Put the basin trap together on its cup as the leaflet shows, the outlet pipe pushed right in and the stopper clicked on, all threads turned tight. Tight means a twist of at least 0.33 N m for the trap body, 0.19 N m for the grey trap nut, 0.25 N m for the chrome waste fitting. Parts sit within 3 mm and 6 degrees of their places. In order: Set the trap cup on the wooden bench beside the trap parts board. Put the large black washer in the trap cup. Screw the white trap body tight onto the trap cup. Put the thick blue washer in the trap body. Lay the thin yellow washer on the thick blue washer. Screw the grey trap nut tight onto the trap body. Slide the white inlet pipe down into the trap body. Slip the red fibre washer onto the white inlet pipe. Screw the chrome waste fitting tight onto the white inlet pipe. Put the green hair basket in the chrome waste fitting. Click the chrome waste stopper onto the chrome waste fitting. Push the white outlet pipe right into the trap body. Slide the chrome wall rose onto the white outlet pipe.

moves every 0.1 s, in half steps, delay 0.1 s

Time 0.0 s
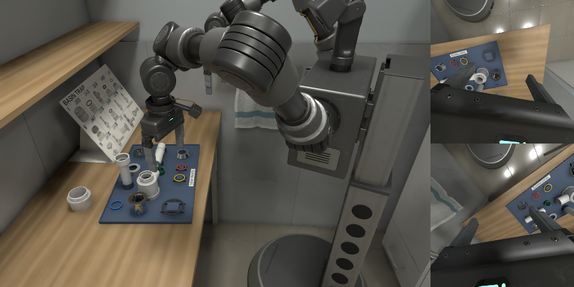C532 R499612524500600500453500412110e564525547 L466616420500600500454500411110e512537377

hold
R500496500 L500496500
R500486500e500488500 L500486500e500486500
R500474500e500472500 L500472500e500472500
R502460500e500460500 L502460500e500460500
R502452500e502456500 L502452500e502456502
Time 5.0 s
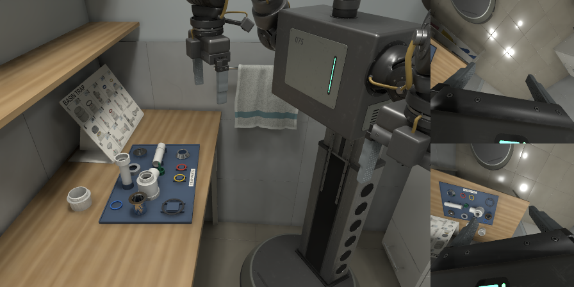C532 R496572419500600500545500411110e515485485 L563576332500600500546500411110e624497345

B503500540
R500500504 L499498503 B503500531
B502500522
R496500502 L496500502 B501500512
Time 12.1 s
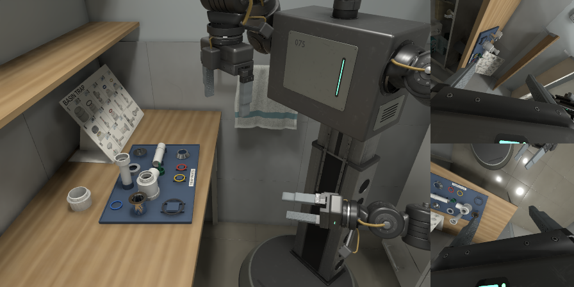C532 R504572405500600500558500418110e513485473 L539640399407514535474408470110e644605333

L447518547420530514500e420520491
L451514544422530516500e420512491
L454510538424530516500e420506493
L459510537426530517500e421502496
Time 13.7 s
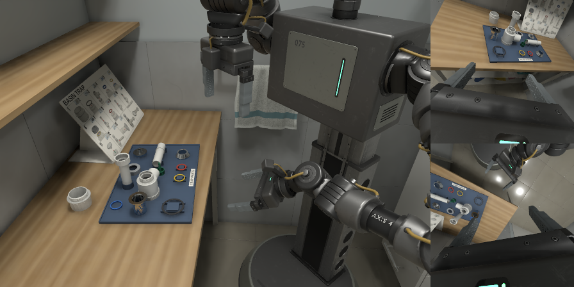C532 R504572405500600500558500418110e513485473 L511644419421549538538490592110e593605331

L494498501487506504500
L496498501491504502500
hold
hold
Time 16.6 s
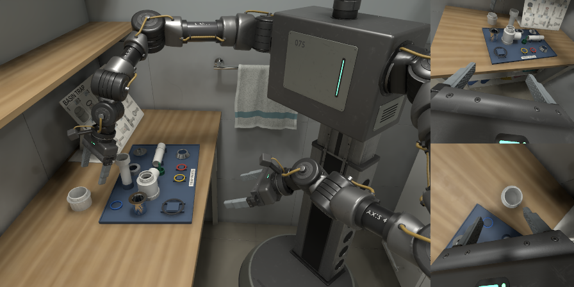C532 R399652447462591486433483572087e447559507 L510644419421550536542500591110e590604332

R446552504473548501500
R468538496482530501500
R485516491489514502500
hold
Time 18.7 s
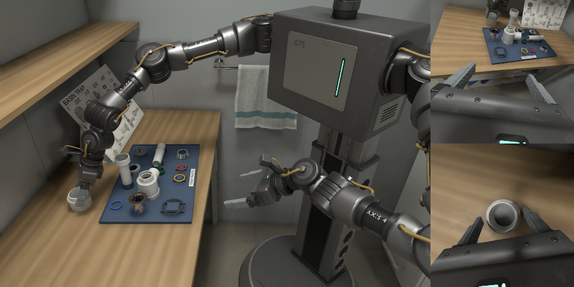C532 R384673447456588484465500594087e450580500 L510644419421550536542500591110e590604332

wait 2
R500500500500500500460
R500500500500500500460
R500500500500500500460
hold
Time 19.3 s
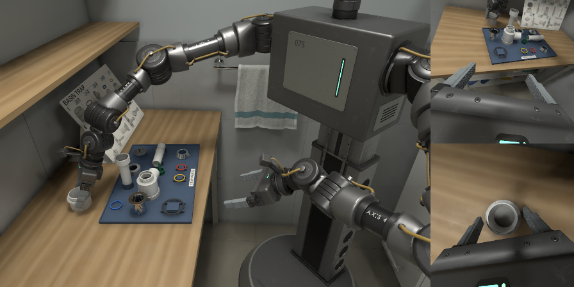C532 R384673447456588484465500594087e450581499 L510644419421550536542500591110e590604332

R502500500500500500460
R502500500500500500490
R502486498500500500490
R507464493500500500490
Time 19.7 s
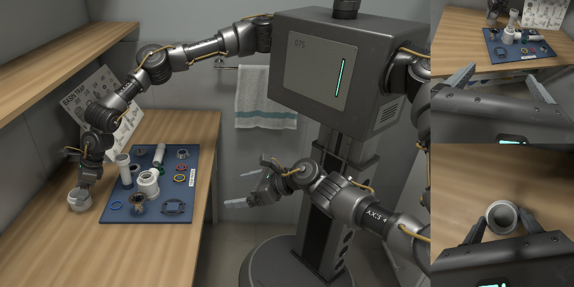C532 R384673447456588484465500594072e450581500 L510644419421550536542500591110e590604332

R526450478500498498500e493456507
R561452454500492498500e493456503
R589464437500488498500e497460493
R605474428500484498500
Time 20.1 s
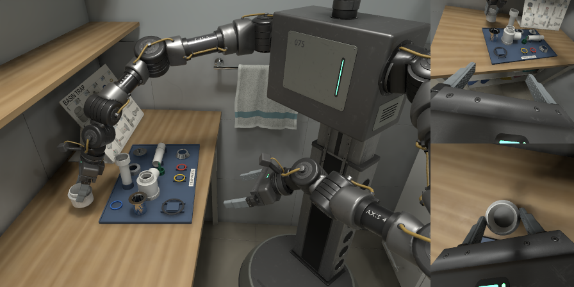C532 R389665443457588483463500593072e448574501 L510644419421550536542500591110e590604332

R609480427500480498500
R613486429500478498500
R614488434500478498500
R618492436498478498500
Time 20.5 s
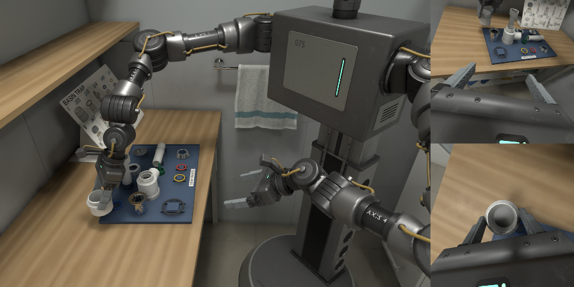C532 R411661428460589477451500587072e449569497 L510644419421550536542500591110e590604332

R619496439498476498500
R620502445500474498500e514496456
R626510448500470500500
R624516454500468500500
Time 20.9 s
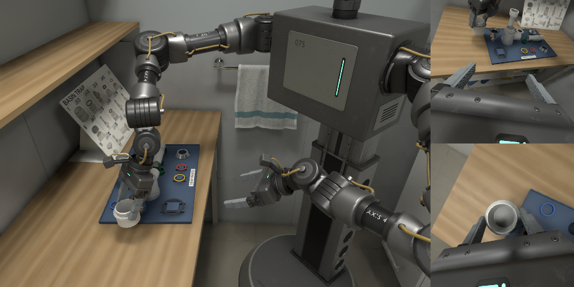C532 R436660415465589471437501578072e451568490 L510644419421550536542500591110e590604332

R615530462500468502500
R595544471500470502500
R567552480500476502500
R534550490500486502500
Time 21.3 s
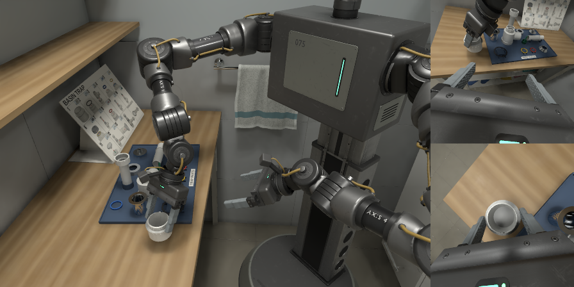C532 R459666407471589464422500562072e455573481 L510644419421550536542500591110e590604332

R511536498
R502518500
hold
hold
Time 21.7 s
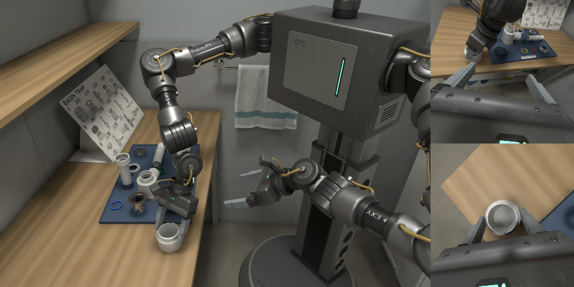C532 R463673406473588462418500557072e456578479 L510644419421550536542500591110e590604332

hold
R498500502500500500513 L500500500500500500476
hold
hold
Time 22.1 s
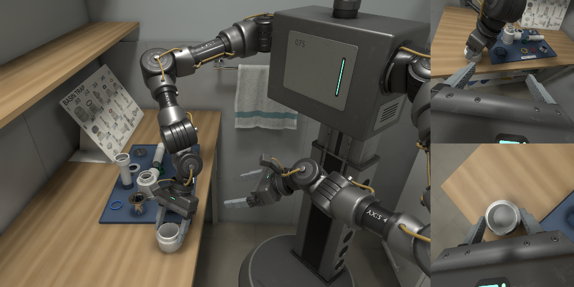C532 R463673406473588462418500557075e456578480 L510644419421550536542500591106e590604332

hold
R502496500
R507478507 L500500500
R512460523502496498500e487464514 L498502498
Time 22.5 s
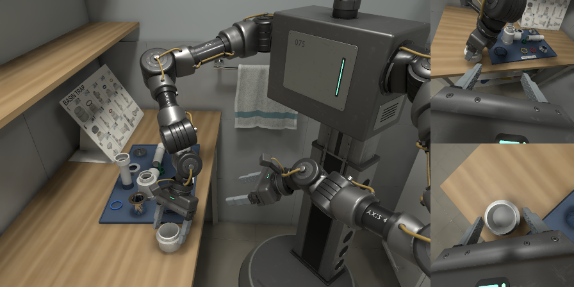C532 R463673406473588462418500557085e456578480 L510644419421550536542500591086e590604332

R510456555509486496500e480450533 L485514491
R502468586519474495500 L469528480502502502500
R493488606524464492500 L452542465503504507500
R486506617527460489500 L442554453504506509500
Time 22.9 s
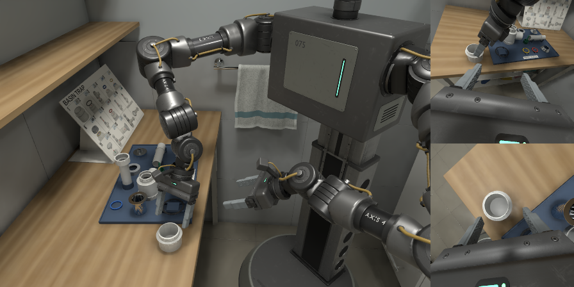C532 R465666416478591465413498550085e452570486 L507647417421549537543500590086e590604332

R484522611525460488500 L435562443506506511500e501510506
R487528593520464489500 L432566441506508511500
R491534557514474492500 L429566442506508511500
R495534526509484494500 L428566448506508511500
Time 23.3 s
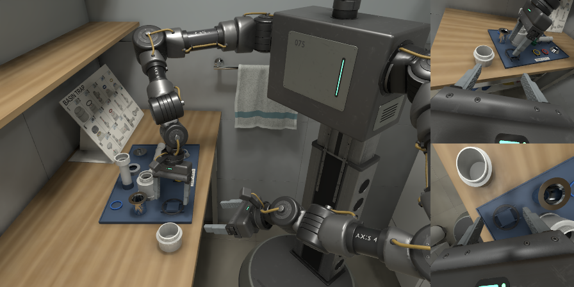C532 R462669437492597476403498524085e448567501 L494659406420542543547500588086e590606333

R497522506 L432558463506506511500
R500508500 L437548478504504509500
L450532497503502507500
L462518509
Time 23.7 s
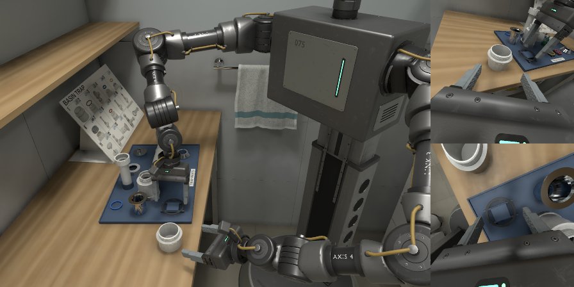C532 R461673440497598480401500517085e448569503 L480671398419534548551500586086e583613340

L480508511
hold
hold
hold
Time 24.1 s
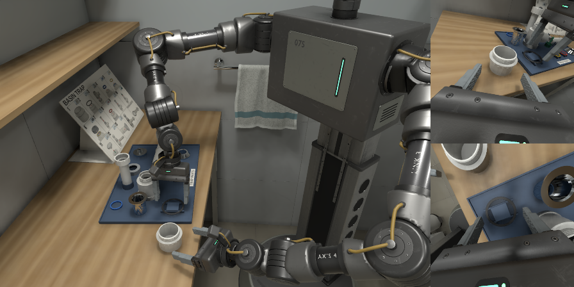C532 R462673441497598480401500517085e448569502 L475674400419533549552500586086e579616344

hold
hold
hold
R500500502
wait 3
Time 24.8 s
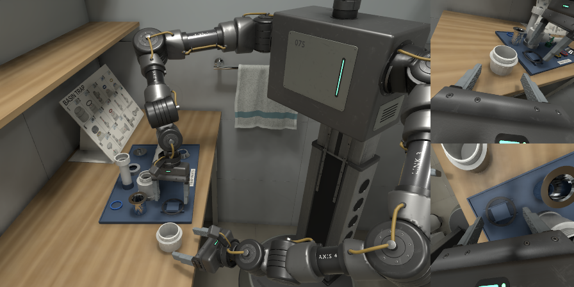C532 R462673441497598480401500517085e448569503 L475674400419533549551500586086e579616343

R503508496 L491502506
R505514493 L481508513
R505518493 L470512519
R501518494 L465514522
R499516496 L464514520
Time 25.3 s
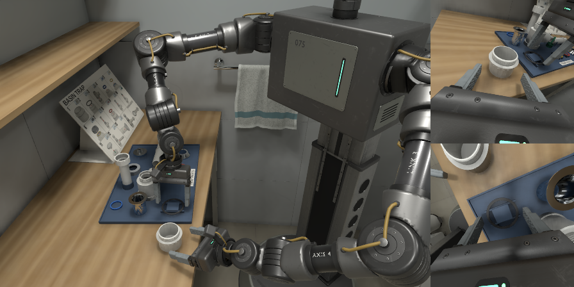C532 R462676440497598480401500517085e448571501 L471675402419533549552500586086e576617346

R498512498 L468512519
L475508516
L484506511
L493504505500500500500
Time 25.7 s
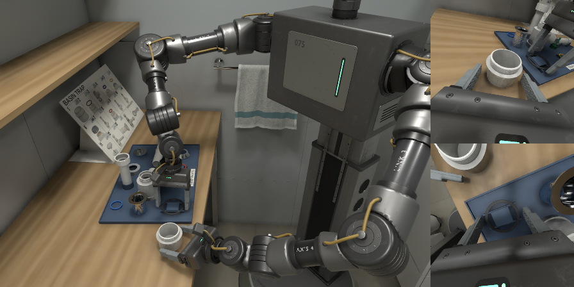C532 R462678439497598480401500517085e448573500 L465677405419533549552500586086e570619352

hold
hold
R502500500500500500483 L500500500500500500460
L500500500500500500460
L500500500500500500460
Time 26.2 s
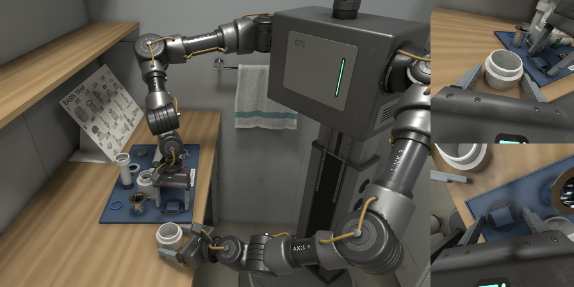C532 R462678439497598480401500517085e448573500 L464678406419533549552500586086e569620353

R500500500 L500500500500500500460
L500500500500500500460
L500500500500500500490
R500496500500500500495 L500500500500500500490
R500476498 L500500500500500500490
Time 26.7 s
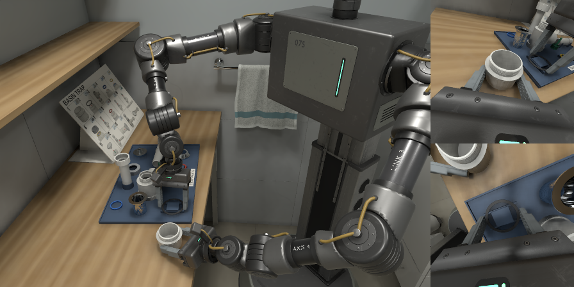C532 R462678439497598480401500517072e448573500 L464678406419533549552500586065e569620353

R503456492500498500500
R510446465500494500500e503456472
R514450433500490500500
R514462415502490500500
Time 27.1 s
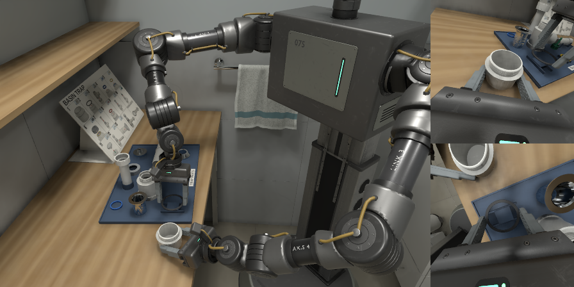C532 R463671437497598479401500516072e448568499 L464678406419533549552500586065e569620353

R507476418500492500500
R502486435500494502500
R500490455
R500494478500498500500
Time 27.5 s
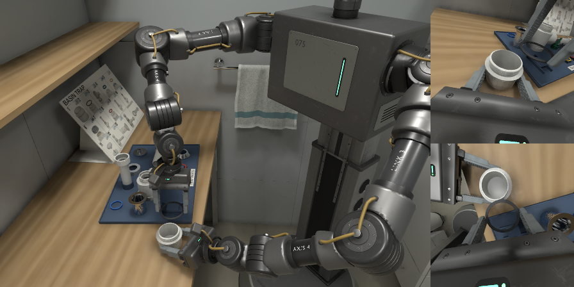C532 R465665421498598480400500509072e452564485 L464678406419532549552500586065e569619353

hold
hold
hold
R499502484
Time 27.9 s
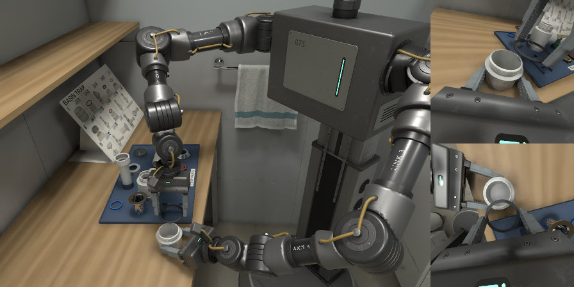C532 R465665418498598480400500509072e453564483 L464678406419533549552500586065e569619353

R496504467
R497508453
R497510453
R499508461
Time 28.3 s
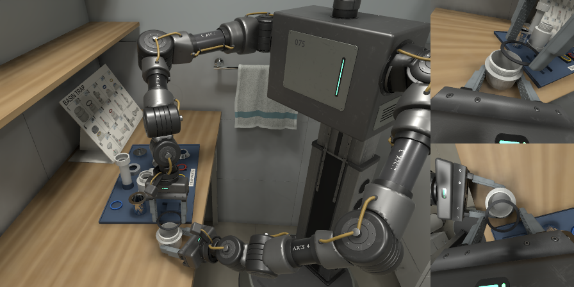C532 R464666411498598480400500509072e456565478 L464678406419532549552500586065e569620353

R499508473
R498508487
R499508496
R500508498
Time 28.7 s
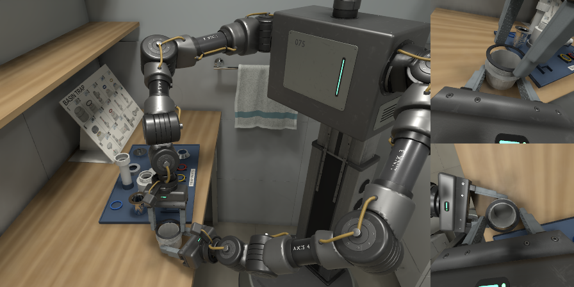C532 R464668406498598480400500509072e458567473 L464678406419533549552500586065e569619353

R500508500
R500510500
R500510500
R500512500
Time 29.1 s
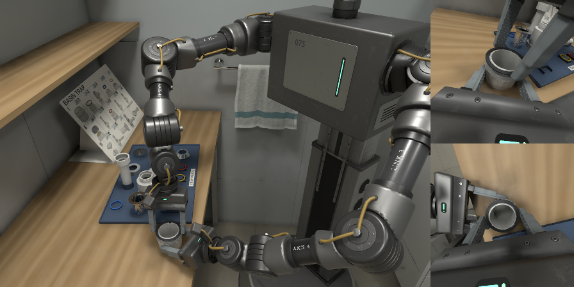C532 R464670406498598480400500509072e459569472 L464678406419533549552500586065e569620353

R500510500
R500508500
R500506500
hold
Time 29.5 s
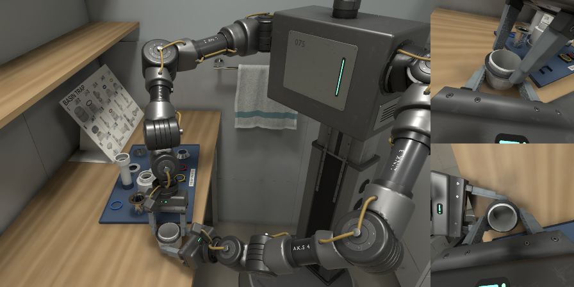C532 R464671406498598480400500509072e459570472 L464678406419533549552500586065e569620353

hold
hold
R500500500500500500512
hold
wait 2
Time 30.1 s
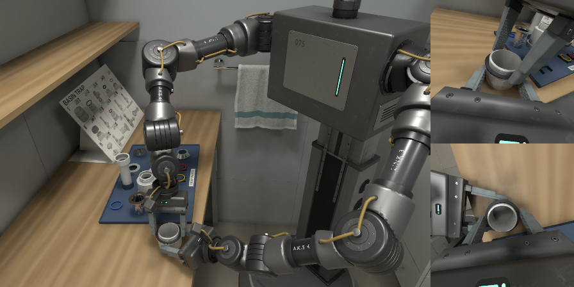C532 R464672406498598480400500509075e459571472 L464678406419533549552500586065e569620353

hold
hold
R501486504
R500462510
R493442527502504500500
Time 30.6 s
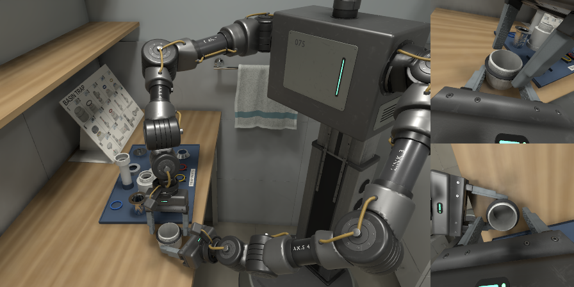C532 R464670406498598480400500509084e459570472 L464678406419532549552500586065e569620353

R480434553505510497500
R465438577509514496500e470446562
R454448595511518496500e470448572
R448460606513518496500
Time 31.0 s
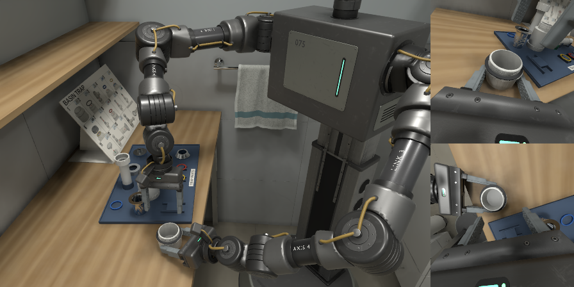C532 R459658418498599483401501516084e454560481 L464678406419533549552500586065e569620353

R445466610513520496500
R445472612513520496500
R445480612511520496500
R446490606511518496500
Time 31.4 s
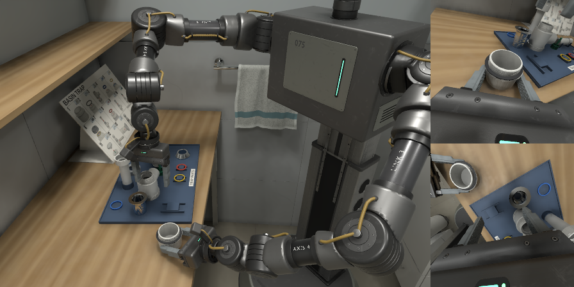C532 R448651440499600492404501530084e449553498 L464678406419533549552500586065e569620353

R452506593513518498500
R465518569510516500500e496500532
R481530537506510499500e499508508
R492528513504504501500e498514498
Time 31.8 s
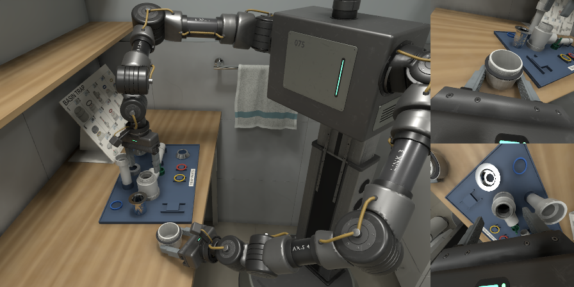C532 R439653458500600499409500541084e447552511 L464678406419533549552500586065e569620353

R500516502
hold
R502500500 L502500500
hold
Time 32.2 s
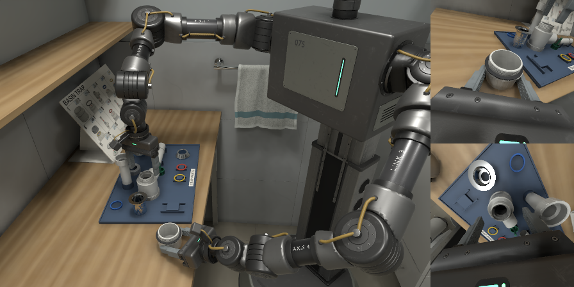C532 R439656458500600500409500541084e447554510 L464678406419532549552500586065e569620353

R500502498500500500475
R503508496
R505518497
R505524497
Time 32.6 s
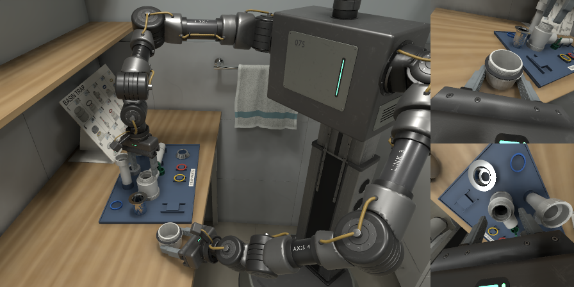C532 R439656458500600500409500541069e447555510 L464678406419532549552500586065e569620353

R502526498
R500522500
R500514500
R500506500
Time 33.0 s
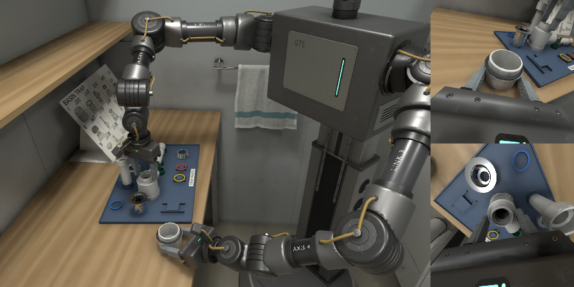C532 R439662458500600500409500542059e447558509 L464678406419533549552500586065e569620353

hold
hold
hold
R500500500500500498460
R500500500500500498460
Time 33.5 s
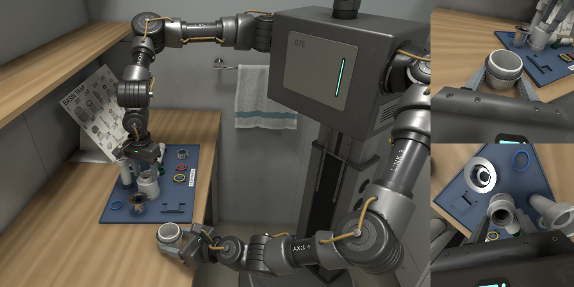C532 R439662458500600500409500541059e447559509 L464678406419533549552500586065e569620353

R500500498500500500460
R500500498500500500460
R500500500500500500490
R500500500500500500490
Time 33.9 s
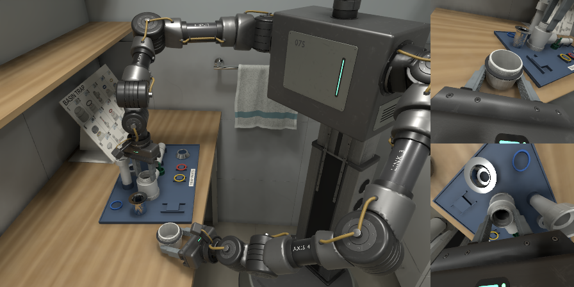C532 R439662458500600500409500541046e447559508 L464678406419533549552500586065e569620353

R500486500500500500490
R500460500
R505426493500492500500
R513402482500478500500
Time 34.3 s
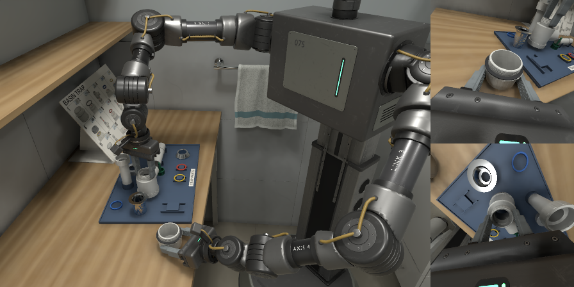C532 R439657457500600500409500541046e447557509 L464678406419533549552500586065e569620353

R524400458500458500500
R538418428500438500500
R548462405500428500500e525462409
R552514396500430500500
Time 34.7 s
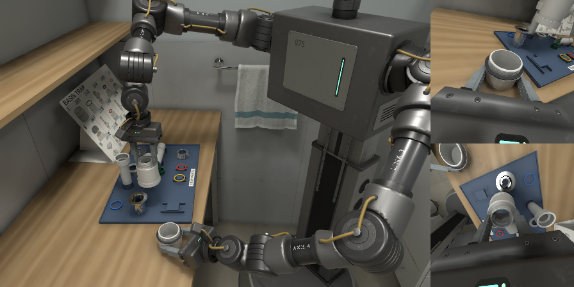C532 R445639447500600500400500509046e449544505 L464678406419533549552500586065e569620353

R549542397500440500500
R548544405500454500500
R541528422500470500500
R532508439498484500500
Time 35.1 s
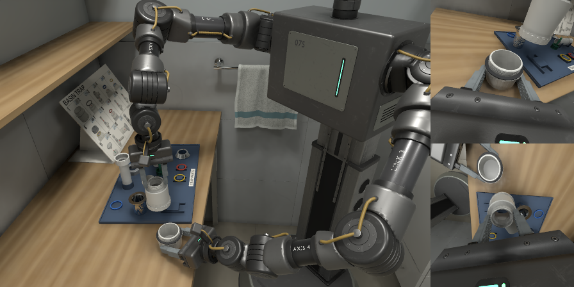C532 R454646429500600500404500473046e455546483 L464678406419532549552500586065e569620353

R519496461498494500500
R509496483
hold
R500500500
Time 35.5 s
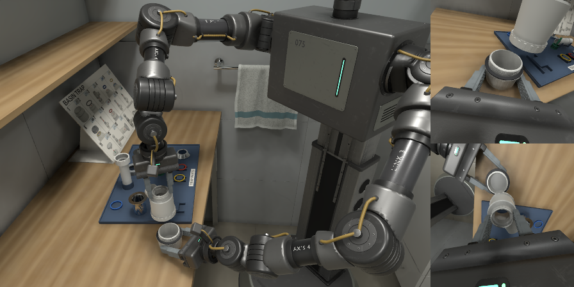C532 R459647420500600500406500466046e459548475 L464678406419533549552500586065e569620353

R500498500
hold
hold
R507500483
R515504462
